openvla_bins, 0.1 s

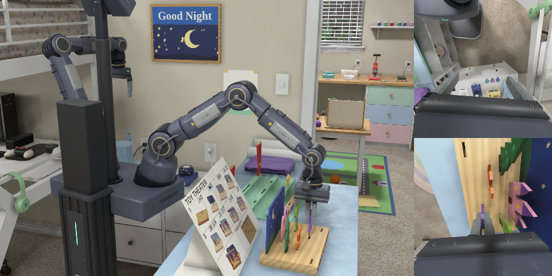R 350 272 1559, 0 96 27, -93 -9 36, 5. L -406 -208 2150, 0 96 27, -86 -14 50, 110. Base. Camera 789, 0 -96 -27

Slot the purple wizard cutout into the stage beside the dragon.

128 130 129 128 128 128 1 128 128 128 128 128 128 255 128 128 128
